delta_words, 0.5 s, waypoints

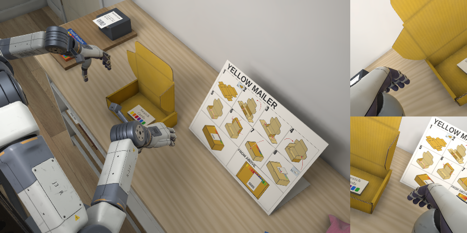R -70 919 659, -14 97 20, 82 0 57, 86, tips 15 -4 125, 21 97 126, 4 97 125, -12 98 121, -27 95 107. L -290 911 976, 1 100 0, -75 0 -66, 84, tips 15 3 124, 21 -96 126, 4 -96 125, -13 -97 122, -27 -96 107. Base. Camera 1907, 0 77 64, 100 0 0

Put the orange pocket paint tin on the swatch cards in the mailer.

R right 0 tipaway 0t500499499m500500500r500500501l499503498 L left 118 down 4 away 151 cw 2 open 1t500501501i500500500m500500500r500500500l499500500 B500500500
